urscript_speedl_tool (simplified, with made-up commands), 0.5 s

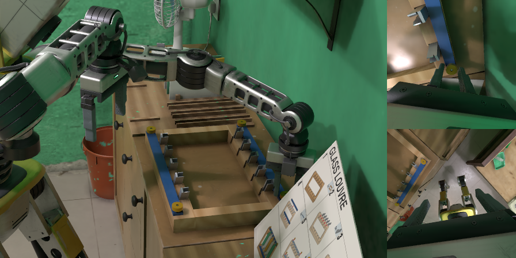R -147 615 1086, 0 100 0, -38 0 -92, 110. L 269 870 1224, 0 100 0, 97 0 -25, 34. Base. Camera 941, 2 50 87, 100 -5 0

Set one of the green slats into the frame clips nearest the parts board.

right: speedl(in_tool([0.000, 0.000, 0.000, 0.00, 0.00, 0.00]), a=5)
right: rq_move(0)
left: speedl(in_tool([-0.046, -0.084, -0.119, 0.00, 0.00, 0.00]), a=5)
left: rq_move(177)
set_base([0.000, 0.000, 0.000])
